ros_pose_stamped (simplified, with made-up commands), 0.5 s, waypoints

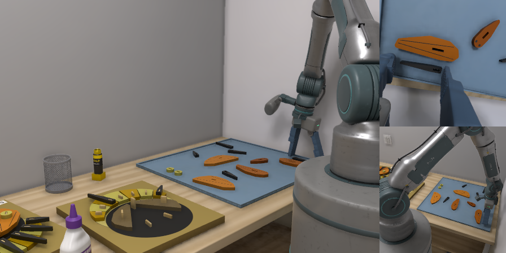R 521 -237 31, 18 6 -98, 93 32 19, 89. Base. Camera -566 756 472, 86 -46 -24, -47 -88 0
pose: {position: {x: 0.5212, y: -0.2368, z: 0.0312}, orientation: {x: 0.576, y: 0.812, z: 0.076, w: 0.056}}
gripper: {position: 0.0886}
base: {forward: 0.0000, left: 0.0000, turn_left: 0.000}

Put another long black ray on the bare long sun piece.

pose: {position: {x: 0.5214, y: -0.2380, z: 0.0197}, orientation: {x: 0.576, y: 0.812, z: 0.075, w: 0.056}}
base: {forward: 0.0000, left: -0.0001, turn_left: 0.000}
